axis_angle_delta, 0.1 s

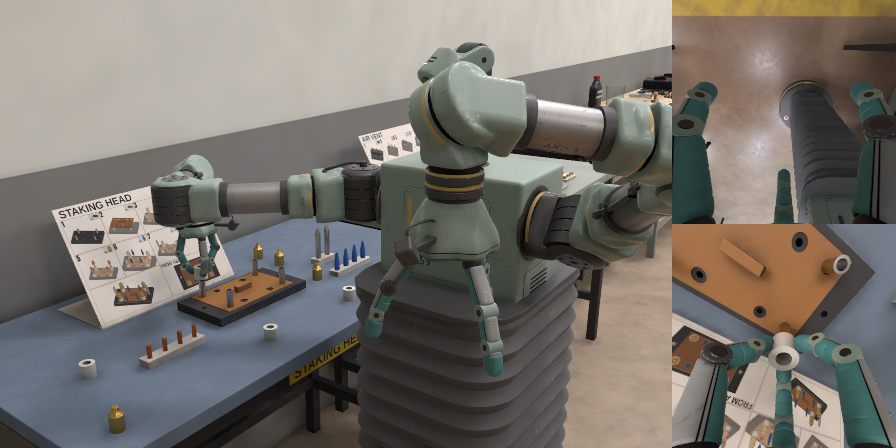R 80 -693 100, 0 0 -100, 100 5 0, 25, tips 0 -21 146, 18 10 146, -18 10 146. L 487 229 365, 0 0 -100, 51 -86 0, 142, tips 0 82 147, 71 -41 147, -71 -41 147. Base. Camera 1087 565 698, -74 -61 -30, -63 78 -2

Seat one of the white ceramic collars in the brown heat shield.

right position: 0.0 0.1 -0.7; gripper: 1.1; thumb: 0.0 0.8 -0.3; index: -1.1 -0.6 -0.5; middle: 1.0 -0.6 -0.4
left position: 0.0 0.0 0.0; rotation: -1.00 -0.01 -0.02 0.1
base: 0.0 0.0 0.0
